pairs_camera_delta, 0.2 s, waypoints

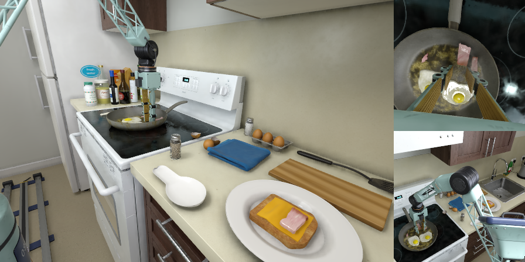R -256 -71 1024, -4 93 35, 68 29 -68, 43. Base. Camera 1259, 4 -93 -35

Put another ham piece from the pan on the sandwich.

position x=+8 y=+2 z=-3 rotation rx=+0.0 ry=+0.2 rz=+0.0 | base forward=+0 left=+0 turn_left=+0.0
